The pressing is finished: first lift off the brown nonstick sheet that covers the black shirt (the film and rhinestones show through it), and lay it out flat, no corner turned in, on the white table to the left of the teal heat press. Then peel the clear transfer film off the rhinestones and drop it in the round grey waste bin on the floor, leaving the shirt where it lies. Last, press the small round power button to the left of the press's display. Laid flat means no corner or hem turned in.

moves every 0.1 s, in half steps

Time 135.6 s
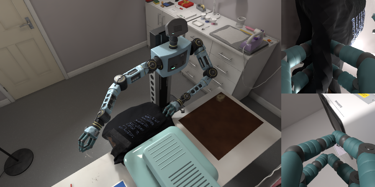C549 R397737363451515414544590491000t516504628i519512634m481504632r481495632e445730484 L525797457422519441485402488001t518501627i519484629m481483629r481501627e626769538

Re506554492 Le512516480
Re508556488 Le512516482
Re510556486 L498502500e510514482
Re510550486 Le508512484
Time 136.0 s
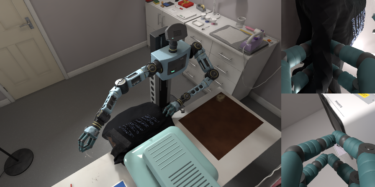C549 R397737363451515414544590491000t516504628i519512634m481504632r481495632e446739483 L525797457422519441485402488001t518501627i519484629m481483629r481501627e629772535

Re510544486 Le506510486
R498500502e510536486 Le502508488
Re510528488 Le502508490
L498504500
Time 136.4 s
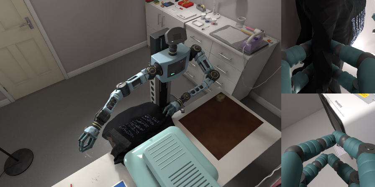C549 R397737363451515414544589491000t516504628i519512634m481504632r481495632e448746481 L525797457422519441485402488001t518501627i519484629m481483629r481501627e630773533

R500500502
Re504508494
hold
hold
